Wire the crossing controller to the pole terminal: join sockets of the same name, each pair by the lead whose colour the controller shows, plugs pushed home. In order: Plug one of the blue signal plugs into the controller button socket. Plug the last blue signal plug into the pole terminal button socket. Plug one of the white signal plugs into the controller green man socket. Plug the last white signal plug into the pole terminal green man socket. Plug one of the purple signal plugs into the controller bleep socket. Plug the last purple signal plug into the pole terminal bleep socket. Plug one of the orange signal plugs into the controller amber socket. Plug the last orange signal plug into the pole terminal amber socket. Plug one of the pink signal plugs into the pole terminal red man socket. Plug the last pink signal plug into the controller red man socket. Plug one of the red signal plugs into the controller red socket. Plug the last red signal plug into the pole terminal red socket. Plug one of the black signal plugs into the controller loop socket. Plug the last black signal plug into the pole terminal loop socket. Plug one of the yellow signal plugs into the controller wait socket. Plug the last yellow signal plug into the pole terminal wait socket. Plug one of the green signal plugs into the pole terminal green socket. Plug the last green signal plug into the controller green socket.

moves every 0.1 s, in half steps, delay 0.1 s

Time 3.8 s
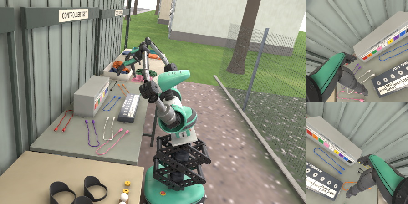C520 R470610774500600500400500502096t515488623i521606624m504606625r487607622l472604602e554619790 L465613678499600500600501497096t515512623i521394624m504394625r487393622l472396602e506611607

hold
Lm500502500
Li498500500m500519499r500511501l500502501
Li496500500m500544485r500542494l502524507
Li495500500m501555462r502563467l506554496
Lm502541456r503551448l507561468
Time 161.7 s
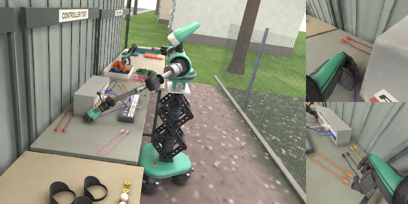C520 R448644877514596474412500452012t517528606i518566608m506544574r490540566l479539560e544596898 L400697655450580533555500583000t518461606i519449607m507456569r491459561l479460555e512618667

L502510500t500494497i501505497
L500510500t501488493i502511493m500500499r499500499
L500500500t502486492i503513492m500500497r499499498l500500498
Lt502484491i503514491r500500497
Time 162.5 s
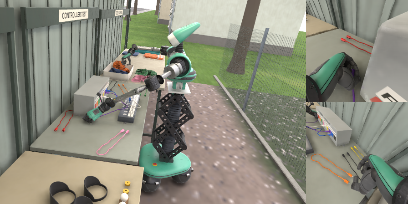C520 R448644877514596474412500452012t517528606i518566608m506544574r490540566l479539560e544596898 L401699655450580533555500584000t518460606i519450607m507455564r490458557l478459552e512619668

Lt502483489i503515489r500499499
L504498496t502485490i503513490m500499498r500499498l500499498
L510498490498502500500t501489493i502509493m500499497
L518498484t501494496i501504497r499499498l500499498
L521498479t500500499i500500499m500500498r499499498
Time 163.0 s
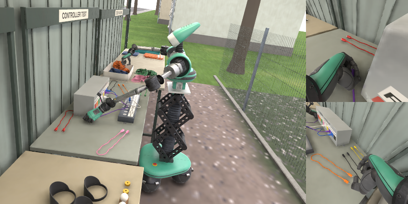C520 R447644877514596474412500452012t517528606i518566608m506544574r490540566l479539560e544596898 L401699654450580533555501583000t518460606i520450607m507454561r490457555l478458550e513619667

L523498477m500501502r500500501l501501501
L523498477t500500499i500500499m500502505r500501503l501502503
L523498477m499502506r500502505l501502504
L523498477m499501505l501501503
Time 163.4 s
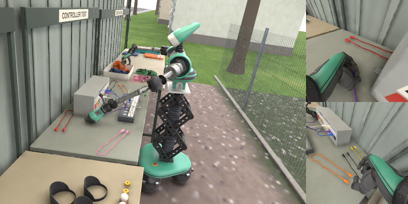C520 R448644877514596474412500452012t517528606i518566608m506544574r490540566l479539560e544596898 L407698649450580532556501583000t517461606i520448607m507456563r490457556l478459551e518618662

L525500477i500501500r500501503l501501502
L525500477m500500502
L521496479l500500501
L518488484
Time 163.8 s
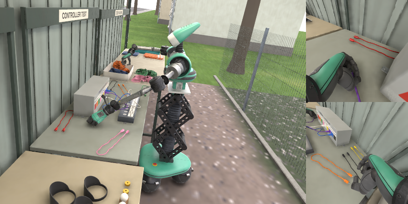C520 R448644877514596474412500452012t517528606i518566608m506544574r490540566l479539560e544596898 L411698645450580532556501583000t518461605i519448607m506456567r490459560l479460554e521617659

L510472492
L502452500t500498500
L498442504
L500440502i500502499
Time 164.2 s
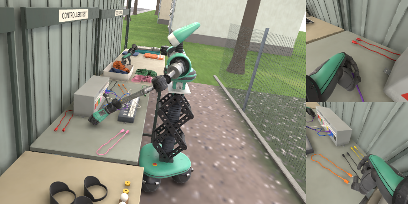C520 R448644877514596474412500452012t517528606i518566608m506544574r490540566l479539560e544596898 L413693643450580532556501583000t517461605i519448607m506456568r490459560l478460554e525613655

L500440500t500501500i500499500m500500501r500500501l501500501e514464484
L500440500t500507501i499492501m500500502r500501503l500500502
L500448502t500513502i498485501m500499504r500502504l500500503
L502460500t500512500i498485500m500499504l500500503
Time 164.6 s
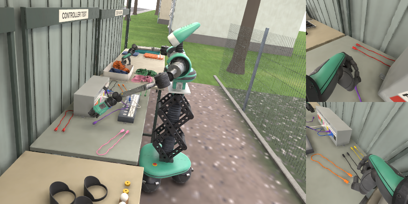C520 R448644877514596474412500452012t517528606i518566608m506544574r490540566l479539560e544596898 L413679643450580532555501583000t517464606i519444608m506456569r490459562l478460556e529605651

L500474500m500500502r500500502
Lm500501503r500500502
Li500499500l500501501
Li500501500r500499501
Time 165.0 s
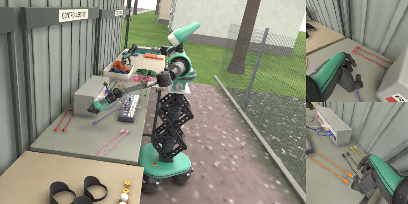C520 R448644877514596474412500452012t517528606i518566608m506544574r490540566l479539560e544596898 L413674643450580532555501583015t517474606i517431608m506456573r490460565l478460558e530604651

hold
Ll501500501
hold
L500490500500504500500
L502478502498512498500
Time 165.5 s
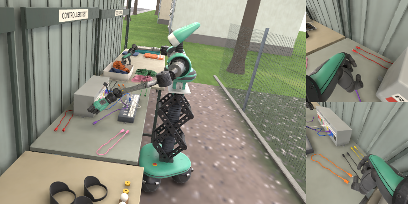C520 R448644877514596474412500452012t517528606i518566608m506544574r490540566l479539560e544596898 L413674643450580533556501583014t517474606i517432608m506457574r490459566l479461560e530604651

L504458504494524498500
L506442506492536496500
L508436510490546496500
L512438512490550496500
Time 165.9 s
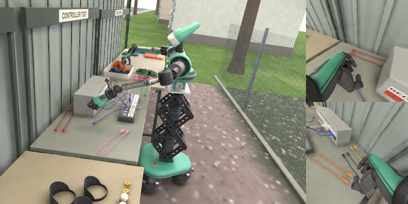C520 R448644877514596474412500452012t517528606i518566608m506544574r490540566l479539560e544596898 L414664644460583538573504568014t517474606i517432608m506457574r490459566l479461560e533600649

L516442518490552498500
L521446523488556498500
L525450529488558498500
L529454531488558496500
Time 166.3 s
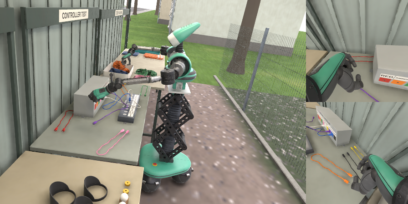C520 R448644877514596474412500452012t517528606i518566608m506544574r490540566l479539560e544596898 L418654648475587542591507540014t517474606i517432608m506457574r490459566l479461560e535598648

L531458531488558496500
L531464533488558498500
L533470535488558498500
L535476535486558496500e482488504
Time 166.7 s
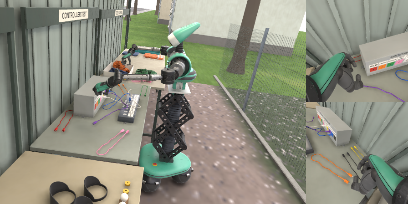C520 R448644877514596474412500452012t517528606i518566608m506544574r490540566l479539560e544596898 L425646654494591540600507500014t517474606i517432608m506457574r490459566l479461560e535597648

L535480535486558496500
L535484537488556496500
L543490543490550496500
L555494553492536496500
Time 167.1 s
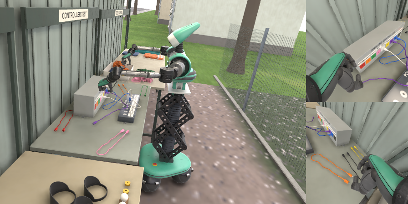C520 R447644877514596474412500452012t517528606i518566608m506544574r490540566l479539560e544597898 L433642662510595531592503461014t517474606i517432608m506457574r490459566l479461560e532596649

L557502550494522498500
L545510537
L525512521
L508508510
